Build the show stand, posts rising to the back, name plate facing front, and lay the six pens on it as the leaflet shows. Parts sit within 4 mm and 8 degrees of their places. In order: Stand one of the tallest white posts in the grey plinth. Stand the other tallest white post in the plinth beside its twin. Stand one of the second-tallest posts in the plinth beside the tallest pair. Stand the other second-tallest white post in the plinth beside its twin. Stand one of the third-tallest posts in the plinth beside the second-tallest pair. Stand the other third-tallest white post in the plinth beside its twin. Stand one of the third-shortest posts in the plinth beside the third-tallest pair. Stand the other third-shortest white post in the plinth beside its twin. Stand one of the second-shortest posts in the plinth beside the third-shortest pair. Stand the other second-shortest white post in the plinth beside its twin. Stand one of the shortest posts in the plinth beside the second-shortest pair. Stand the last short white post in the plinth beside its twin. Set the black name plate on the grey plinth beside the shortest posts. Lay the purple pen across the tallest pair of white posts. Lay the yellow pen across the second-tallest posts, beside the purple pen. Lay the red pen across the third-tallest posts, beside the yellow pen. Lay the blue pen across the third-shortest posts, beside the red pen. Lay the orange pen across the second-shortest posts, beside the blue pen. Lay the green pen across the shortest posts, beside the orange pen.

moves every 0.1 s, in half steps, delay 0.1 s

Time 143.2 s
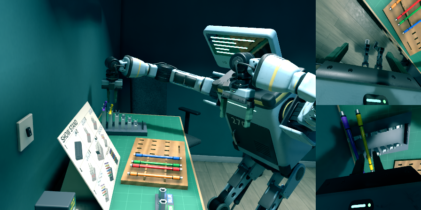C515 R445604633499599510599500510024e513563660 L576579499500600500448500585110e634543451

R553484408
R553496406502494499500e499490487
R553502406499486498500
R552506407498474497500
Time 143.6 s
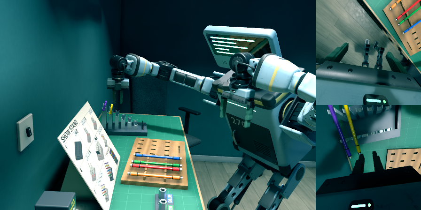C515 R457603610499599510598499517024e512561658 L576579499500600500448500585110e634543451

R551510409496466498500
R549512410497462499500
R547512411497462499500
R549516410498462497500e492494458
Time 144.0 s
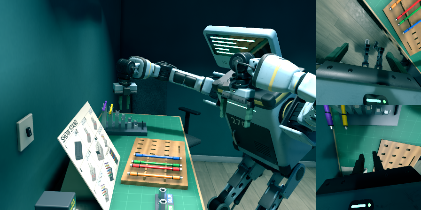C515 R466605593497600509591499541024e510562651 L576579499500600500448500585110e634543451

R547516411497464499500
R548516413497462499500
R548520413497462499500
R548522413499462498500
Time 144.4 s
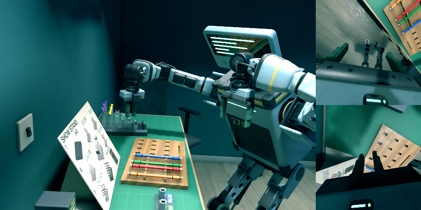C515 R477609574496600507576499564024e509562641 L576579499500600500448500585110e634543451

R547522411498462501500
R547522411498462501500
R548526413497464499500
R548528413499464498500e504502432
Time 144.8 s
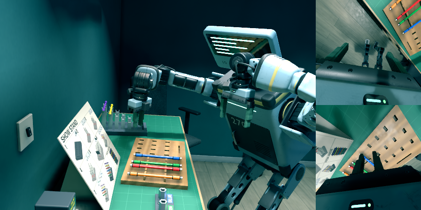C515 R488615553495600504553499585024e508564627 L576579499500600500448500585110e634543451

R548528416500462500500e507504433
R548528416499462503500
R548532416498462501500
R545536415498462501500
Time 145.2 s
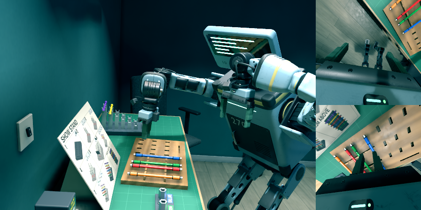C515 R497620537493600503530500595024e509566612 L576579499500600500448500585110e634543451

R544542418499464503500
R541544424499470503500
R536546435500476500500
R526544454500486500500
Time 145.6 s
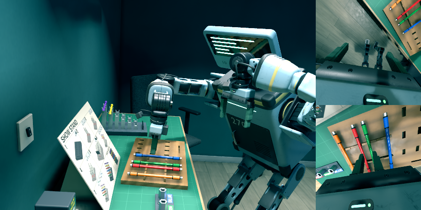C515 R505629521492600501507500600024e514571597 L576579499500600500448500585110e634543451

R515538475
R506522490
hold
hold
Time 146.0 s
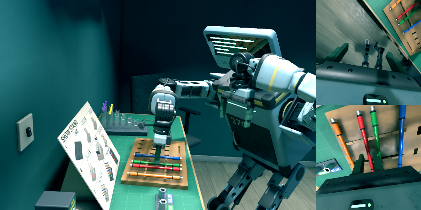C515 R507634517491600501505500600024e515574593 L576579499500600500448500585110e634543451

hold
R498516501499500503500
R497532499
R500538500501500502500
R500534500
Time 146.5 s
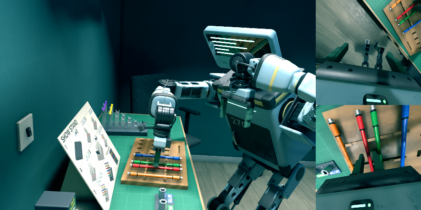C515 R507640517490600501505500600024e515576593 L576579499500600500448500585110e634543451

R500524500
R500514500
hold
hold
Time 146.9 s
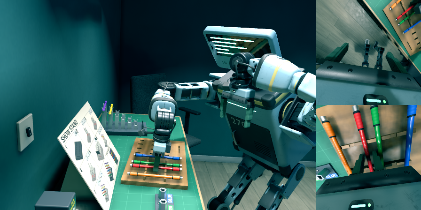C515 R507643517490599501505499600024e515578593 L576579499500600500448500585110e634543451

R500500500500500500476
hold
hold
hold
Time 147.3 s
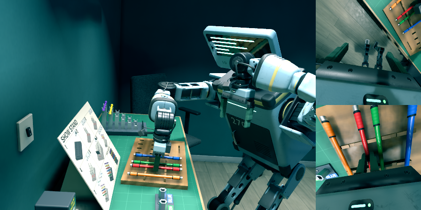C515 R507643517490599501505499600009e515578593 L576579499500600500448500585110e634543451

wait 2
R500484500
R496468500500502500500
R475456508500510500500
R449452521499520498500
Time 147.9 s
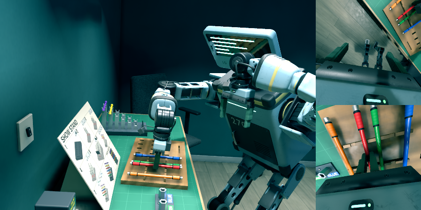C515 R506639517490599501507500600009e515575593 L576579499500600500448500585110e634543451

R434448542499528498500
R431452564499532498500
R433454579499534498500e476472565
R439460590501534497500e478472573
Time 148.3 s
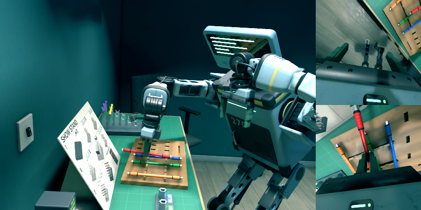C515 R492628528491600502528500596009e511570604 L576579499500600500448500585110e634543451

R444466594502532499500
R449470598502532499500
R453472600500534500500
R454474602500534500500
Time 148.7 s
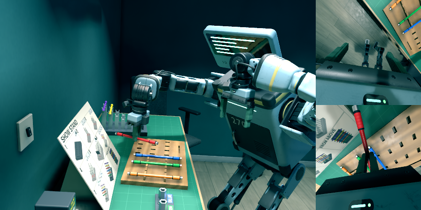C515 R481621548493600504550500586009e507566622 L576580499500600500448500585110e634543451

R455478604502534499500
R456480603501532497500
R459482603502532499500
R460484605500534500500e508490572
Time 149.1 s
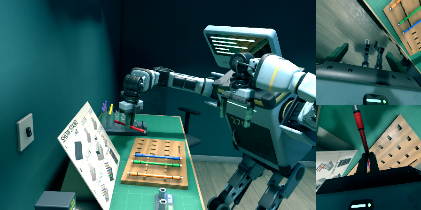C515 R472616571495600505570499571009e508566639 L576579499500600500448500585110e634543451

R461486607500534500500
R462488609502532499500
R462490609503532501500
R464492608503534501500
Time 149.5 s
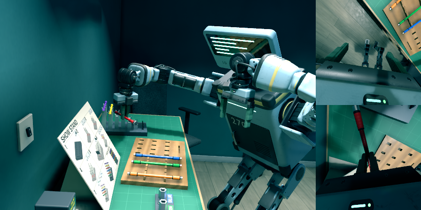C515 R464614594497600507585499552009e511565654 L576579499500600500448500585110e634543451

R464494608503534501500
R465498609500534500500
R468502610500532500500
R468508607503532501500e516504539
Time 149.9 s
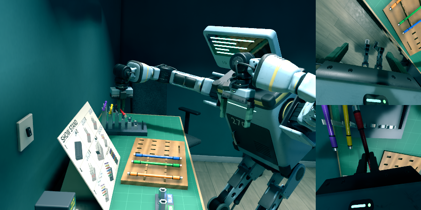C515 R456613617499600508596499529009e514567665 L576579499500600500448500585110e634543451

R470516599503528501500e515504533
R475522587503522501500e515508529
R481532562503512501500
R489532537
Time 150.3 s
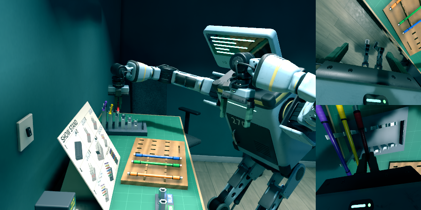C515 R451617638500600510599499510009e517569671 L576580499500600500448500585110e634543451

R495520515
hold
hold
R502512499
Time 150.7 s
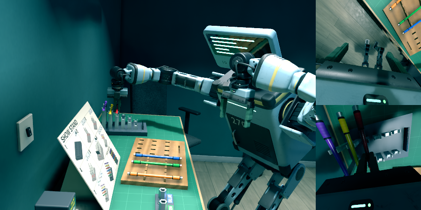C515 R450620641500599510599499510009e517570672 L576579499500600500448500585110e634543451

R502524499
R500524500500502500500
R500518500
R500512500
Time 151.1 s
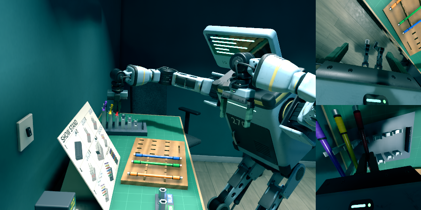C515 R450624641500599510600499509009e517572672 L576579499500600500448500585110e634543451

R500510500
hold
hold
hold
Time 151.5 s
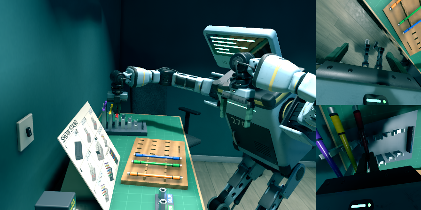C515 R450626641500599510600499509009e517572672 L576579499500600500448500585110e634543451

R500500500500500500512
hold
hold
hold
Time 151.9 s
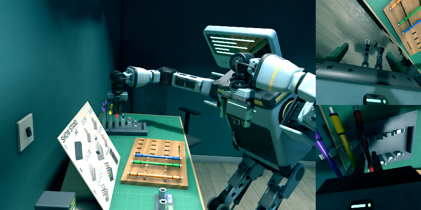C515 R450626641500599510600499509021e517572672 L576579499500600500448500585110e634543451

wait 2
R500484500
R502466499
R507446491
R516434479500500500503
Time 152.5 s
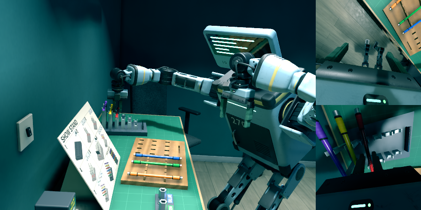C515 R451619640500600510600499509021e518570672 L576579499500600500448500585110e634543451

R532432453
R550442431
R560460418500498500500e499476491
R562476412500494500500e497480488
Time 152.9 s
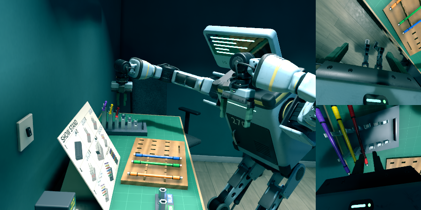C515 R462607624499600510599500510024e518566671 L576580499500600500448500585110e634543451

R558488417499482498500
R553496424499470498500
R549504429499464498500
R548506428496462498500
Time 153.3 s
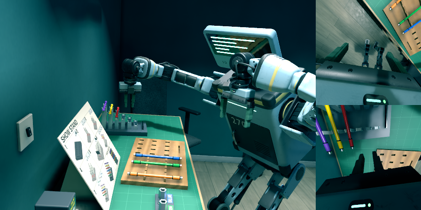C515 R471606610498600509596500528024e516564667 L576579499500600500448500585110e634543451

R548508428496460498500
R548510428499462498500
R549512429499462498500e488494468
R548514428497462499500e489492465
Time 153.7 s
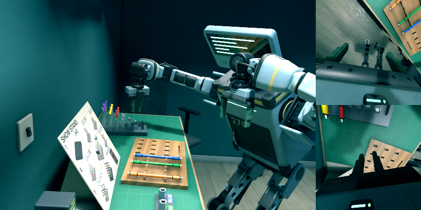C515 R482608594497600507584499555024e513564660 L576579499500600500448500585110e634543451

R546516429497462499500e488492460
R546520429500460500500e486500453
R546520429498460501500e487502454
R546522429498462501500
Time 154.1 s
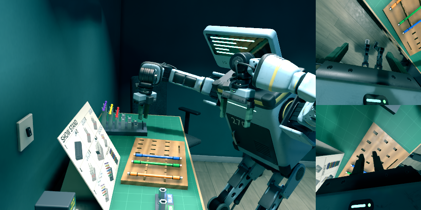C515 R493612577494600505562500579024e510563651 L576579499500600500448500585110e634543451

R543524428498462501500
R543528431500462500500
R542530429500462500500
R540530430500462500500
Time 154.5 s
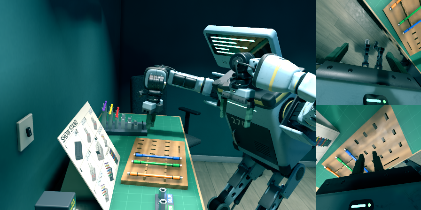C515 R500618564493600503540500591024e508565638 L576579499500600500448500585110e634543451

R538534431500462500500e497508439
R536538432498462501500e498510438
R530546433499464503500e501516439
R521550441499470503500
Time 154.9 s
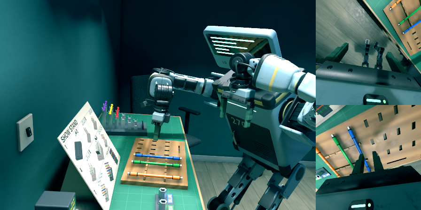C515 R508626549492600501513500599024e507567625 L576579499500600500448500585110e634543451

R509548457500482500500
R497540476
R494522490
R498508497
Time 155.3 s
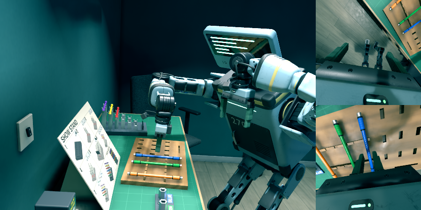C515 R508634543492600501505499600024e507572618 L576579499500600500448500585110e634543451

R500500500
hold
R500502500
R501518502501500502500
R503534501
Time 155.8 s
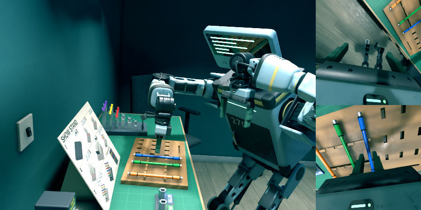C515 R508636543491600501505499600024e507572618 L576579499500600500448500585110e634543451

R503540501501502502500
R500534500
R500522500
R500514500
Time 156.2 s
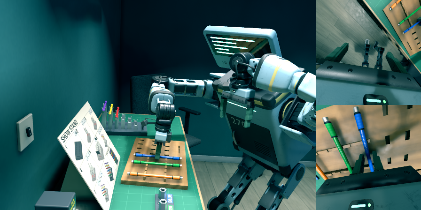C515 R509643543490600502506499600024e507576617 L576579499500600500448500585110e634543451

hold
hold
R500498500500500500476
hold
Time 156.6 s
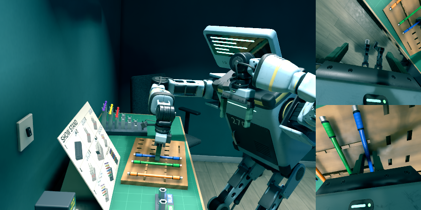C515 R509643543490600502506499600017e507576617 L576579499500600500448500585110e634543451

R500500500
hold
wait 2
R500484500
R499468503
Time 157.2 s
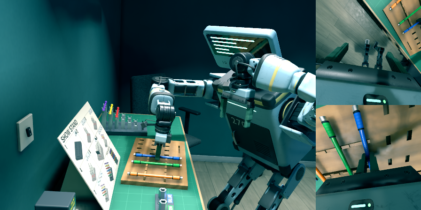C515 R509643543490600502506499600009e507576617 L576579499500600500448500585110e634543451

R492450514498510501500
R484444533499522498500
R473442553499530498500
R463450571499534498500e498472567
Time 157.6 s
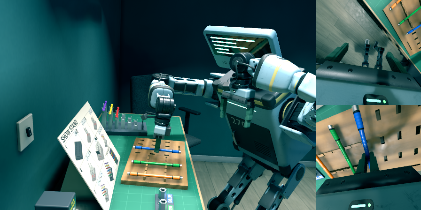C515 R506632547491600502517500599009e507571625 L576579499500600500448500585110e634543451

R459456580499536498500e501476576
R455464585501538497500e503486580
R454470588501536497500e508490577
R454476588502536499500
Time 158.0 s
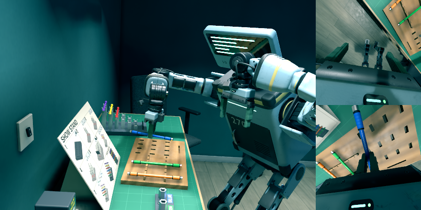C515 R498623565493600503543500590009e508567642 L576579499500600500448500585110e634543451

R454478588500536500500
R454478588500536500500
R454484590500536500500
R454486590502536499500
